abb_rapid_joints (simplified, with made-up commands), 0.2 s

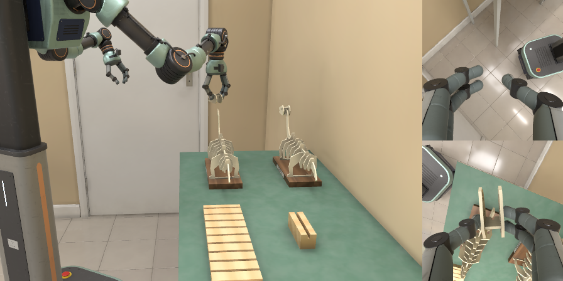R joints 21 38 88 38 -109 37, 495 -461 258, 0 0 -100, 79 -62 0, 24, tips 0 -21 145, 12 20 147, -12 20 146. L joints 45 -3 57 28 -106 -10, 610 93 267, -11 -49 -87, -94 33 -6, 25, tips 0 22 145, 12 -21 146, -12 -21 146. Torso joints 887. Base. Camera -954 -1071 568, 87 38 -30, 40 -92 1
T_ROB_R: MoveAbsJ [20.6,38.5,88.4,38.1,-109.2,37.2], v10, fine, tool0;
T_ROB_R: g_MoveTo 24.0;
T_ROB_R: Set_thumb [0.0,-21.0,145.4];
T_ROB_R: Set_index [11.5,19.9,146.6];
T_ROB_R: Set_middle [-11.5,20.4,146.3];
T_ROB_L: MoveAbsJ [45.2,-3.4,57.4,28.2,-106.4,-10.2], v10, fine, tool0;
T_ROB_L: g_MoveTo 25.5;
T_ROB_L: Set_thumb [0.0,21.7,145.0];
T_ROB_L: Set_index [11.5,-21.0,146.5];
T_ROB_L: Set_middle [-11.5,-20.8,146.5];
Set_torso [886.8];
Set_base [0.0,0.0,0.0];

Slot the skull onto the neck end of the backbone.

T_ROB_R: MoveAbsJ [19.0,40.4,88.9,40.1,-108.0,53.5], v80, fine, tool0;
T_ROB_R: g_MoveTo 9.1;
T_ROB_R: Set_thumb [0.0,-5.5,140.1];
T_ROB_R: Set_index [11.5,7.1,142.1];
T_ROB_R: Set_middle [-11.5,8.5,142.3];
T_ROB_L: g_MoveTo 25.7;
T_ROB_L: Set_thumb [0.0,22.2,145.0];
T_ROB_L: Set_index [11.5,-21.1,146.4];
T_ROB_L: Set_middle [-11.5,-20.9,146.4];
Set_base [0.0,-0.2,0.0];
